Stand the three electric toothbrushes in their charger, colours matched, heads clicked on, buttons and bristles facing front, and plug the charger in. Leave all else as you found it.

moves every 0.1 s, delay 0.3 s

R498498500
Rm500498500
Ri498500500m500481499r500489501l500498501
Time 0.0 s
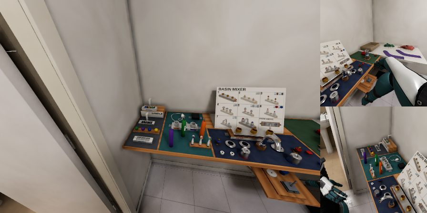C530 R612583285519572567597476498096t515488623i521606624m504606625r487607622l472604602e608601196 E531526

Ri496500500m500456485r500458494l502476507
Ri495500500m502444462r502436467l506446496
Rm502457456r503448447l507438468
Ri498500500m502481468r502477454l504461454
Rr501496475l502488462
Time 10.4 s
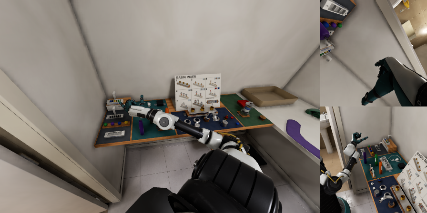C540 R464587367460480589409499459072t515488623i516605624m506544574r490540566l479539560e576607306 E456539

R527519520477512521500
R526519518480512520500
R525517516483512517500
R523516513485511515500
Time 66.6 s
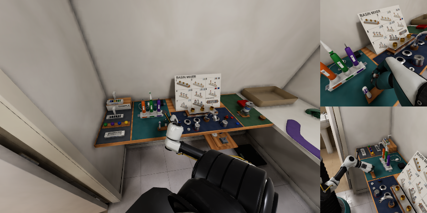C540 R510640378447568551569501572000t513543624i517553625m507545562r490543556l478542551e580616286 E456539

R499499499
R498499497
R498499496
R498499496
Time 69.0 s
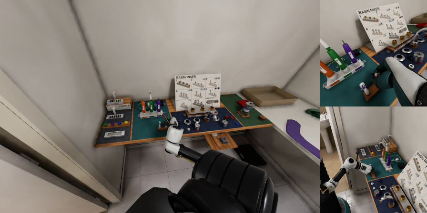C540 R510644376447568551570501572000t513544624i517552625m507545562r490543556l478542551e578619282 E456539

R499499500t502485500i498513500m500500507r500497507l501498507
Rt502485501i498514501m500498508r500498508
Rm499500505
Rt500495501m499499504l500500502
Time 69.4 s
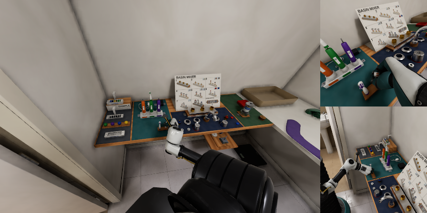C540 R510646376447568551569501572000t514542623i517553625m507544565r490542558l478541552e578619281 E456539

Rl500500502
Rr500500501
hold
R500499499t500499500i500501500
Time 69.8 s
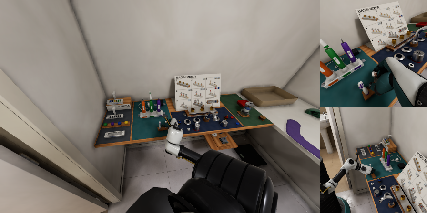C540 R510646376447568551569501572012t515528624i515566626m506544573r490540565l479539558e578619281 E456539

R504499495
R509499490
R514498485501501500500
R515496483502502501500
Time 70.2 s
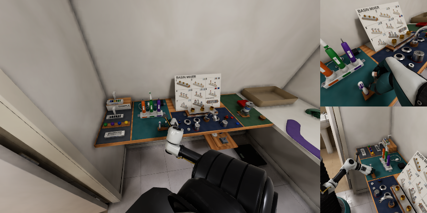C540 R510646376447568551570501572013t515527625i515566626m506543574r490540566l479539560e578619281 E456539

R513495484503503502500
R509495488503503502500
R504497494502502501500
R499498498
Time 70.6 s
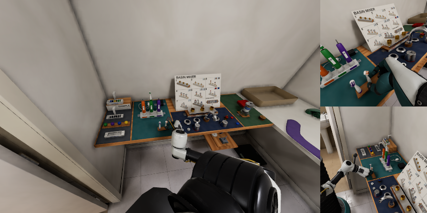C540 R516645371447567552571500571014t515526625i516567626m506543574r490540566l479539560e588610281 E456539

hold
R498499500
R498500501
R496506504
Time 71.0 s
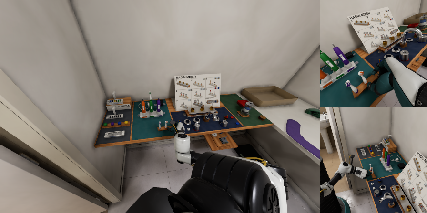C540 R519644368448564556573499569014t515526625i516567626m506543574r490540566l479539560e592606280 E456539

R492512508t500503499i500498499
R487516512t500507498i500493498m500500499r500500499l500500499
R485516514500500501500t500502500i499499500m500501500r500501500
R487514512t501507499i501494499m500500499r500500499
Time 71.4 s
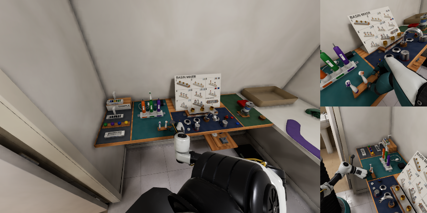C540 R519645368448564556573499569014t515526625i516567626m506543574r490540566l479539560e590608279 E456539

R490509508t501513496i502487496m500500497r500500497l501500497
R495504504t500498500i500501500m500500501r500500501l500500501
R498500501r500500501
Rt499493502i498507502l500500502
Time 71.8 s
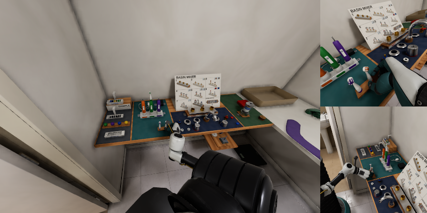C540 R514652374447564556573500569008t515531624i515564625m506544573r490540566l478539559e578621275 E456539

Rt500501501i500500501
Rt500504501i500497501
Rt500506500i500494500
Rt500505500i500494500
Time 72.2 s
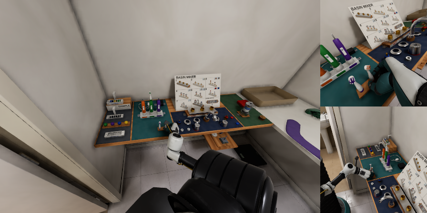C540 R513654375447564556573500569009t515530624i516564625m506544574r490540566l478539560e576623274 E456539

Rt500505500i501493500
Rt501504499i501495499
Rt501513496i502487495m500500498r500500498l500500498
Rt503521491i504479490m500500497r500500497
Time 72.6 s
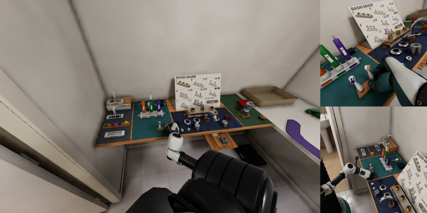C540 R513654375447564556573500569003t515534625i515560626m506544574r490540566l479539560e576623274 E456539

Rt503524490i505477489l501500497
Rt503525490i503476489m500500497r500500497
Rt504524490m500500497r500500497l501501498
Rm500500497l501501498
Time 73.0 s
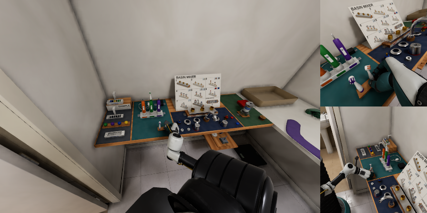C540 R513654375447564556573500569000t515536624i517558626m506544573r490540564l478539558e576623274 E456539

Rt505524490m500500497r500500497l500500498
Rm500500497l500500498
hold
Rt506524490m500500497r500501497l500501498
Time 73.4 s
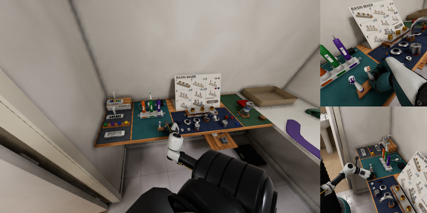C540 R513654375447564556573500569000t514536624i518557625m506544569r490540561l479540556e576623274 E456539

hold
R499499500
Rm500501498r499501499l500501498
R500499500
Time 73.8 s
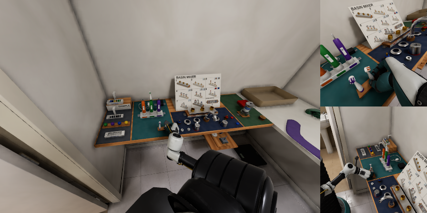C540 R513654375447564556573500569000t514536624i518557626m506544566r490540559l479540553e576623274 E456539

hold
R499499500t506524490r500502499
hold
R499499500499501500500
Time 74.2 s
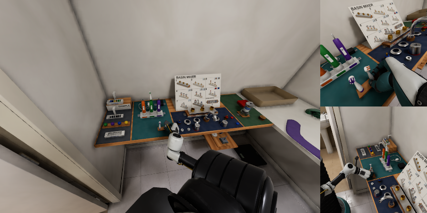C540 R513654375447564556573500569000t515536624i518557626m506545563r490541557l478542551e576622274 E456539

R499499500499503500500
R498499499498506501500
R497499499497510502500
R497498499497513502500
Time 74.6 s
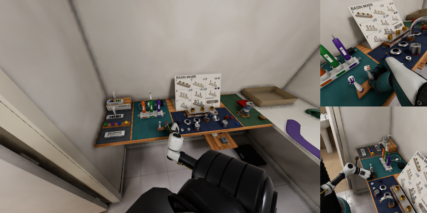C540 R513654375447564556573500568000t516536624i518557626m506545563r490543556l478542551e576623274 E456539

R497498499497515502500
R497499499498516501500
R497499499499517501500
R497499499500517500500
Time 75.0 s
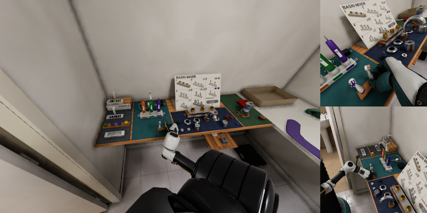C540 R513654375454565560582505557000t516536624i518558626m506545563r490543556l478542551e568628273 E456539

R497499499500516500500
R497499499500516500500
R497499499500515500500
R497499499500511500500t506524490
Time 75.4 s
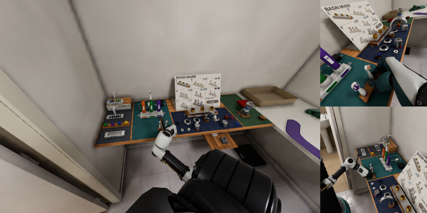C540 R513654375469566569593507535000t516536624i518558626m506545563r490543556l478542551e553634271 E456539

R498498499500508500500
R499498499500505500500t503512496i500487495
Rt499500500i500499500
R499499500t499498500i500502500
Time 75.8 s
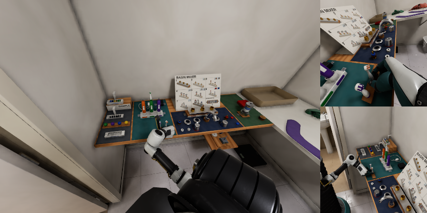C540 R512654375484566574599508515000t516536624i518558626m506545563r490543556l478542551e541637273 E456539

Rt499496500i501504500
Rt500495500i500505500m500499503r500499502l500499501
Rt499496500i498504500m500500506r500497503l501498505
Rm500500506r500499505l500499504
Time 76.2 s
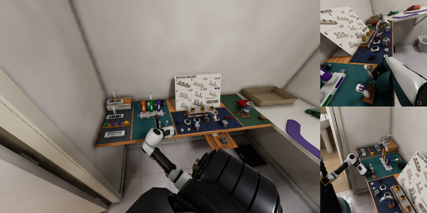C540 R512654375487566574599508511003t516534624i518559626m506545563r490543556l478542551e539637273 E456539

Ri498500499m500500506r500499503l501498504
R500499499500499499500t500499500i499500499m500500502r500501505l500499504
R500499499500496499500t500499500m500500502r500499505l501499504
R500498499501493499500m500500502r500499505
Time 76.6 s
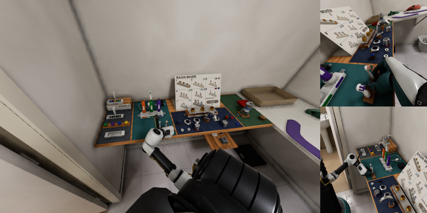C540 R512654375487566574599508511009t516530624i516564626m506544568r490541559l478540554e539637274 E456539

R501498499501489499500
R501498500501486499500m500500502l500500501
R502499500501484498500m500500502
R502499500501483498500
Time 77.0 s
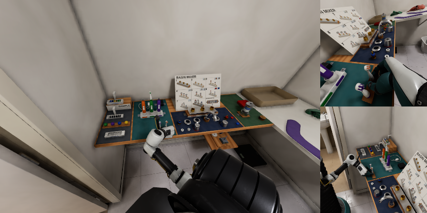C540 R512654375484565574598506516010t515529624i516564625m506544571r490540565l479539559e541637272 E456539

R501498500502483498500
R501498500502484498500
R501499500501485498500
R500498500500488499500
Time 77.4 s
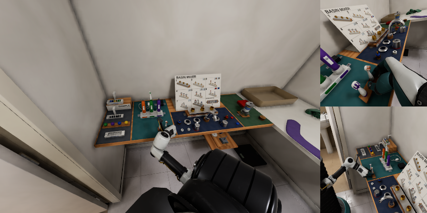C540 R513654375469565569592504539010t515529624i516565625m506544574r490540566l479539559e554634271 E456539

R499498500500491499500
R499499500501495499500
R499499500501498500500
hold
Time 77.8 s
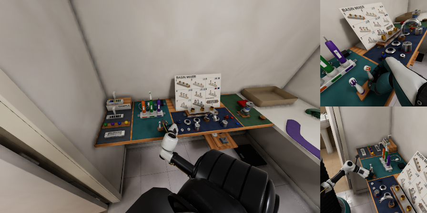C540 R513654375456565562582501558010t515529624i516565625m506544574r490540566l479539559e567629272 E456539

hold
Rt500505500i500497500
hold
Ri500496500
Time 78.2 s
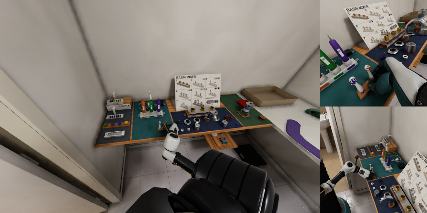C540 R513654375453565560579500562010t515529624i516565625m506544574r490540566l479539559e570627272 E456539

Rt500504500i500496500
Rt499504500i500496500
Ri500496500
Rt500505498i501496498
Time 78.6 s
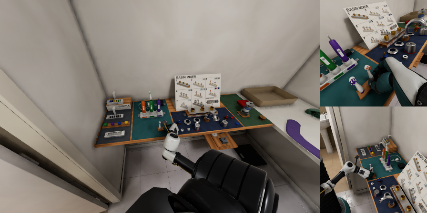C540 R513654375453565560579500562004t515533624i516562625m506544574r490540566l479539559e570627272 E456539

Rt501513495i502487495m500500498r500500497l500501498
Rt503522491i504479491m500500497l501500497
Rt503523491i504479491r500500497l501501497
Ri504479491m500500497r500500497l501501497
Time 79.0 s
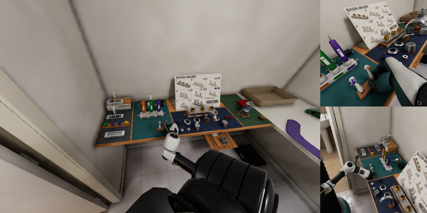C540 R513654375453565560579500562002t515535625i516560626m506544574r490540566l479539559e570627272 E456539

Ri502479491m500500497r500500497
Rt504523490m500500497r500500497l500500498
Rt506523490m500500497r500500497l500500498
hold
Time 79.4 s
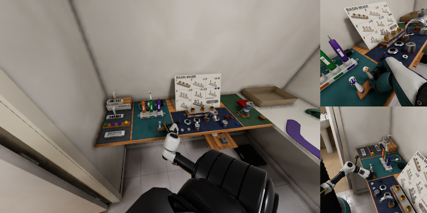C540 R513654375453565560579500562000t515536624i521557625m506544571r490540562l479540556e570627272 E456539

Rt508522491m500500497r500501497l500501498
hold
Rt509523491m500500497l500501498
hold
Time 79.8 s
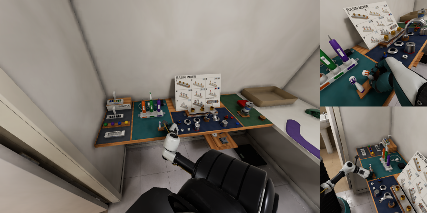C540 R513654375453565560579500562000t513537623i523556625m506544567r490540559l479540553e570627272 E456539

Rt504512496i497489495m500500499
Rt499500500i500499500m500500501l500500501
Rt499498500i501502500
Rt499497500i502504500
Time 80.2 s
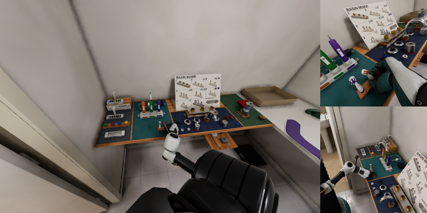C540 R513654375453565560579500562000t515536624i523556625m506544564r490541557l478541551e570627272 E456539

Rt499497500i501504500m500500501
Rt500496499m500500501r500500501
Rt500497500i497503501m500499505r500498503l500500502
Rt501498500i495503500m500500506r500499506l501497503
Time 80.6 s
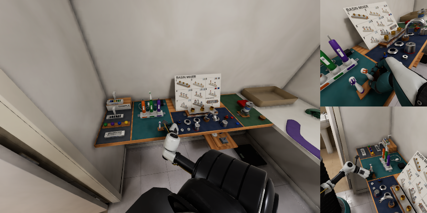C540 R513654375453565560579500562003t514533624i523559625m506544565r490541557l478541552e570627272 E456539

Rm500500506r500500504l500499503
Ri496502500m500500504r500500503
Ri497501500m500500503r500500502l500500502
hold
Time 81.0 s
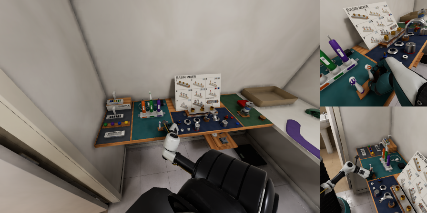C540 R513654375453565560579500562009t514529624i520563626m506543569r491539560l478541554e570627272 E456539

Rr500500502
Ri499500500m500500501l500500502
Rr500500502
hold
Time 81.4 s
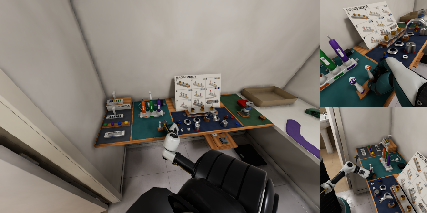C540 R513654375453565560579500562010t514529624i516565625m506544573r491540563l478539557e570627272 E456539

Rl501500501
hold
hold
hold
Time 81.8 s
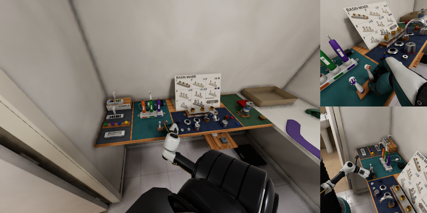C540 R513654375453565560579500562010t514529624i515565625m506543574r491540565l478539558e570627272 E456539

hold
hold
hold
hold
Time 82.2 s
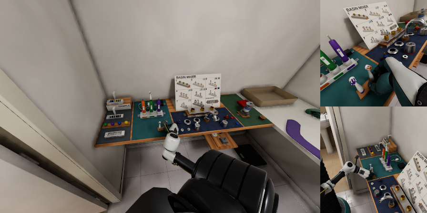C540 R513654375453565560579500562010t514529624i515565625m506543574r491540566l479539559e570627272 E456539

hold
hold
hold
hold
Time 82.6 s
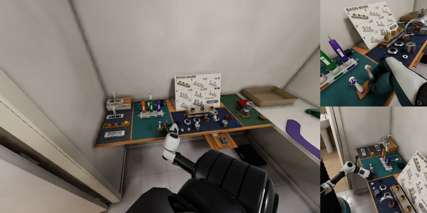C540 R513654375453565560579500562010t514529624i515565625m506543574r491540566l479539559e570627272 E456539

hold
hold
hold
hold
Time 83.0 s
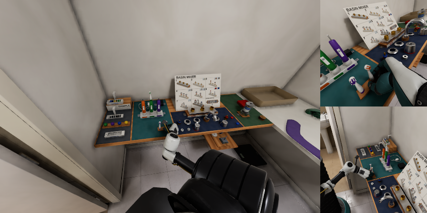C540 R513654375453565560579500562010t514529624i515565625m506543574r491540566l479539559e570627272 E456539

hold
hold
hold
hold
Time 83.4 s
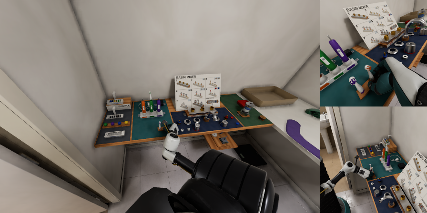C540 R513654375453565560579500562010t514529624i515565625m506543574r491540566l479539559e570627272 E456539

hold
Rt500504500i500495500
hold
Ri500495500
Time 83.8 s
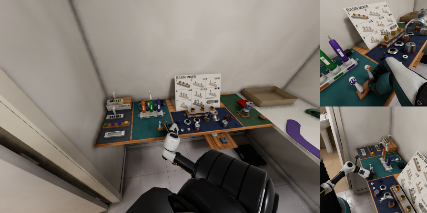C540 R513654375453565560579500562010t514529624i515565625m506543574r491540566l479539559e570627272 E456539

R500498499t501504500i501495500
Ri501495500
Rt500501500
R498499500t501505498i501493497m500500499
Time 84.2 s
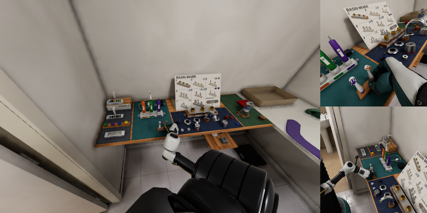C540 R513654375453565560579500562004t515533624i515561626m506544574r491540566l479539559e570627272 E456539

Rt501513496i502487495m500500497r500500497l500500498
R498497500t502518493i503482492
R499490499i503483493m500500497l500500497
R499481500t502517494i503482493m500500497r500500497
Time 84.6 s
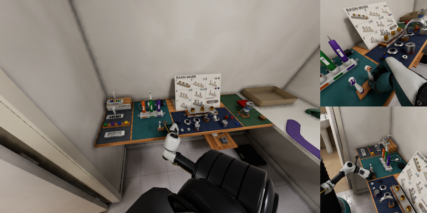C540 R513653375453565560579500562002t515533624i516558626m506544574r491540566l479539559e570627272 E456539

R497473503500501500500m500500497l501501498
R492466508500503500500m500500497r500500497l501501498
R483463517500506500500m500500497r499500497l500501498
R473462524500509499500
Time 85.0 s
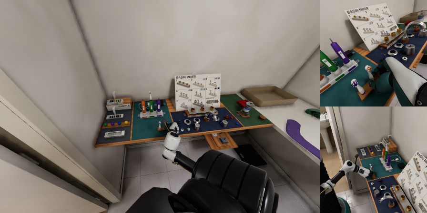C540 R513650375453565560579500562000t515535624i517557625m506544571r491540563l479539556e571626274 E456539

R465467527500511499500m500500497r500501497l500500498
R459470527500511499500
R458470527500511499500m500500497r500501498l500501498
R459469526500511499500
